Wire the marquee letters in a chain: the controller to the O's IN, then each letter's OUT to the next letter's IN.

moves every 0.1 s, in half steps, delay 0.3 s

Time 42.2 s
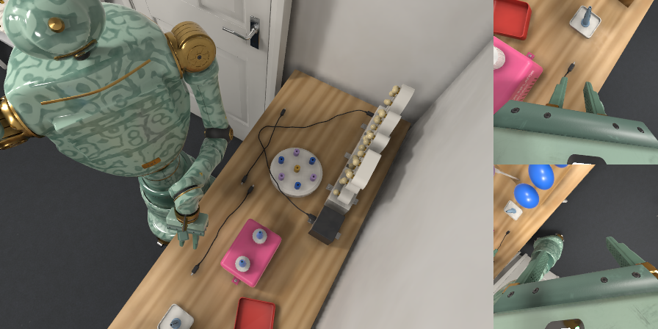C566 R338660212500600499412500453110e330602284 L450742284490587452402501522032e472723375

L501530474498510501500
L502514489
hold
hold
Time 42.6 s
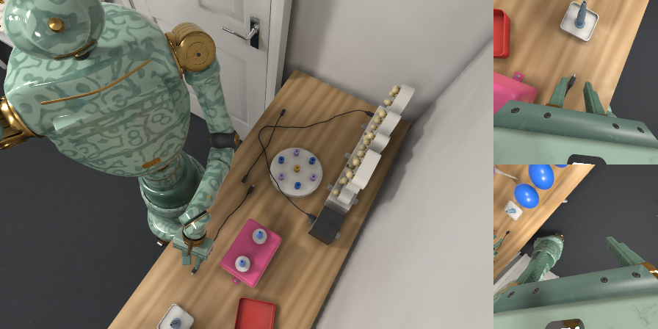C566 R338660212500600499412500453110e330602284 L451754273482587454407500537032e477720368

hold
hold
L500522503
L498542504502502499500
L499554506
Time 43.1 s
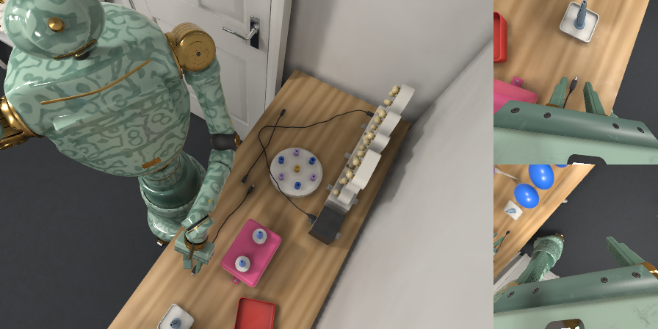C566 R338660212500600499412500453110e330602284 L451756271481586454408500538032e477719367

L501556504
L501554504
L500548503
L500538503
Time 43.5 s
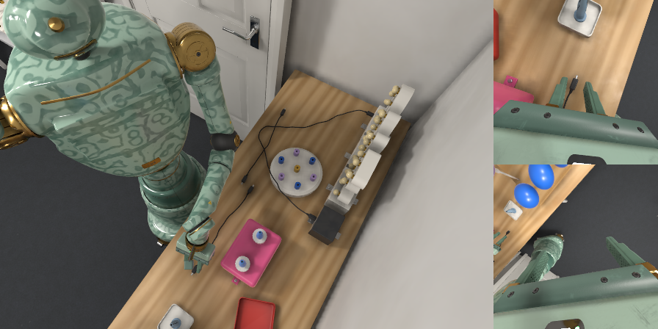C566 R338660212500600499412500453110e330602284 L451763272481587454408500539032e477719368

L501526502
L501514502500502500500
L500510500
hold
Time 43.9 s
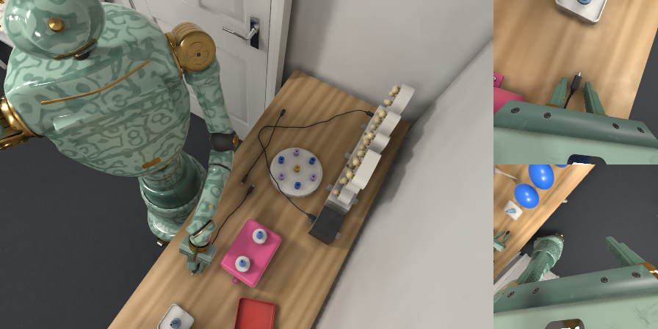C566 R338660212500600499412500453110e330602284 L451773273481587454408500539032e476720368

hold
hold
L500508500
L500506500501500502468
hold
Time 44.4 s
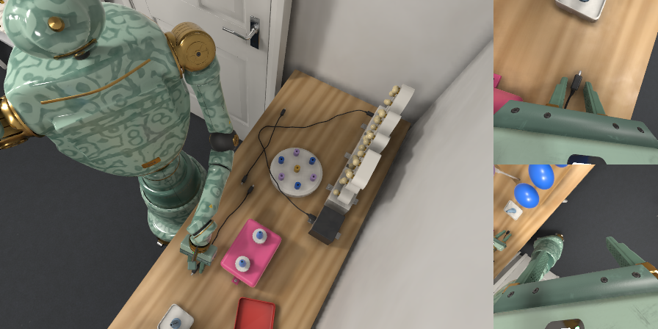C566 R338659212500600499412500453110e330602284 L451774273481587454408501540032e476720368

hold
hold
hold
hold
hold
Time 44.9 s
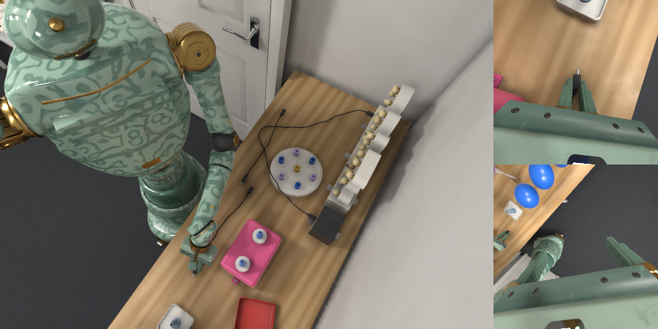C566 R338660212500600499412500453110e330602284 L452774272480587454408500540013e476720368

hold
L493476510
L490444520
L491412526496506501500
L494390533491512504500
L499370540484520509500
